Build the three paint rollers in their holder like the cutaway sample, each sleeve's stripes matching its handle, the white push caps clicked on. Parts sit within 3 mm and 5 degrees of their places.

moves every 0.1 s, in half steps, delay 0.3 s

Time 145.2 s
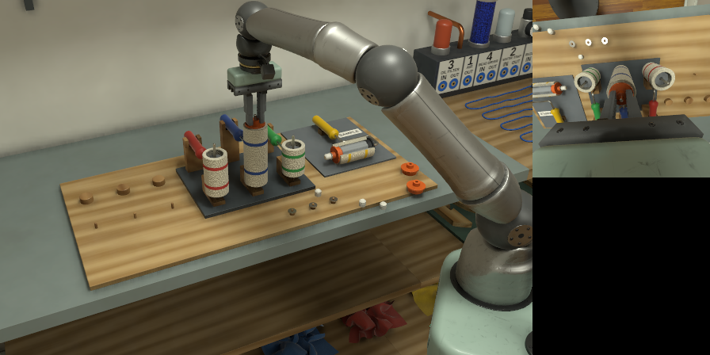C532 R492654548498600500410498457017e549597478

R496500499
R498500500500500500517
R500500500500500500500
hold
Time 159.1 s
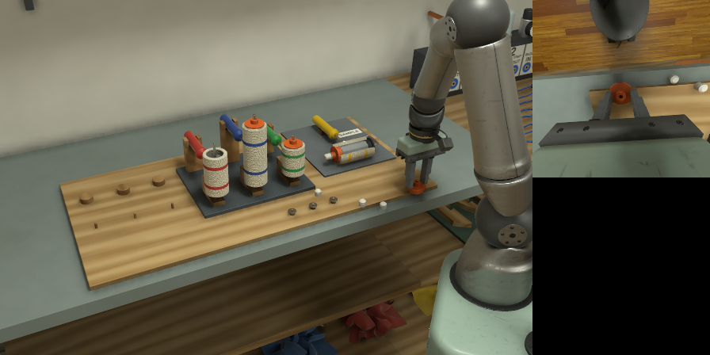C532 R589699553500600499410500457034e586577489

hold
R500494502
R500482502
R491468495
R474458487
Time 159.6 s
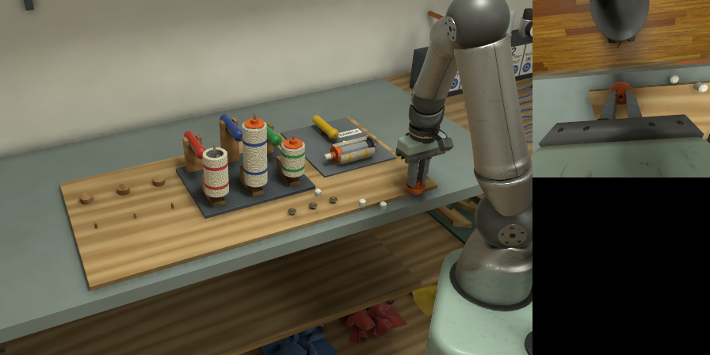C532 R589699553500600499410500457017e586577489

R453450482
R430446475e613484497
R416444473e617490517
R414442475e564498514
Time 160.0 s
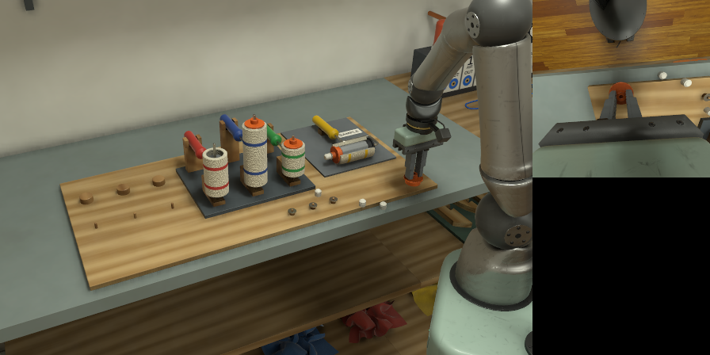C532 R585692552500600500410500457017e593575484

R407448472e510500501
R408448474e479500491
R408450474e459500483
R406452476
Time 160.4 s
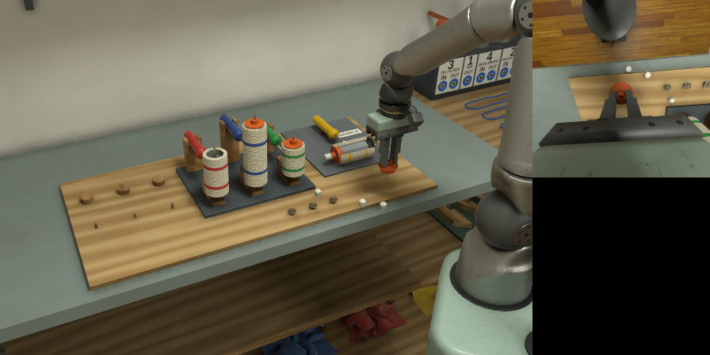C532 R567679546500600500410500457017e613573485

R406454478
R404454479500500502500
R404456479
R404456479
